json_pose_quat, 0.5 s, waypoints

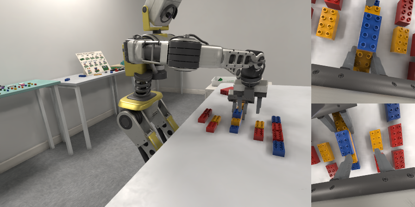R 473 -90 89, 2 26 -97, 100 -6 0, 54. L 433 -13 20, -4 -54 -84, -100 6 0, 31. Base. Camera 476 -887 373, -45 84 -31, 89 45 -7
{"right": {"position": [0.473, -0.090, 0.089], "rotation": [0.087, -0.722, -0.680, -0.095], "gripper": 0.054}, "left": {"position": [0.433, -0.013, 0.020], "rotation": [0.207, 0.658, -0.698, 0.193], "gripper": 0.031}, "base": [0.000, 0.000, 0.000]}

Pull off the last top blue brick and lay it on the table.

{"right": {"position": [0.431, -0.058, 0.080], "rotation": [0.089, -0.723, -0.679, -0.095]}, "left": {"position": [0.433, -0.013, 0.021], "rotation": [0.208, 0.658, -0.698, 0.193], "gripper": 0.021}}
